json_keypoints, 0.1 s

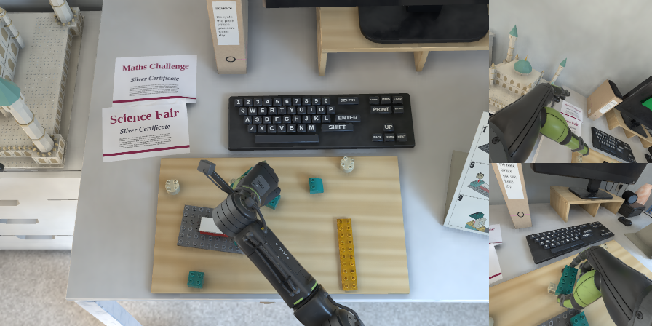R 546 -114 94, 31 29 -91, 67 -74 -1, 39, tips 15 9 125, 15 82 126, 7 45 63, -10 41 57, -22 41 52. L 497 328 391, 40 -83 -38, -89 -45 6, 96, tips 15 12 123, 21 -106 124, 4 -106 125, -13 -107 122, -28 -104 102. Base. Camera 5 -183 1395, 41 5 -91, 2 -100 -5
{"right": {"points": [509.5, -149.1, 203.3, 526.2, -92.4, 94.6, 566.2, -136.3, 94.1], "thumb": [14.6, 9.1, 124.5], "index": [14.9, 82.4, 125.6], "middle": [6.6, 44.7, 63.2], "ring": [-10.0, 41.1, 56.7], "little": [-21.7, 41.3, 51.6]}, "left": {"points": [449.7, 427.6, 437.3, 445.8, 301.5, 394.5, 549.1, 353.9, 387.8], "thumb": [15.0, 12.0, 123.1], "index": [21.1, -105.6, 124.2], "middle": [4.0, -106.2, 125.3], "ring": [-12.6, -106.9, 121.5], "little": [-28.1, -104.4, 102.2]}, "base": [0.0, 0.0, 0.000]}

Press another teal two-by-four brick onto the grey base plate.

{"right": {"points": [493.0, -113.5, 204.3, 502.1, -58.9, 95.6, 538.8, -83.8, 95.2], "thumb": [16.0, 23.4, 123.4], "index": [16.1, 67.6, 124.4], "middle": [6.6, 44.9, 63.0], "ring": [-10.0, 43.1, 55.7], "little": [-21.2, 40.6, 52.1]}, "left": {"points": [449.4, 427.7, 437.0, 445.6, 301.5, 394.2, 548.9, 354.0, 387.7]}, "base": [0.1, 0.0, 0.000]}
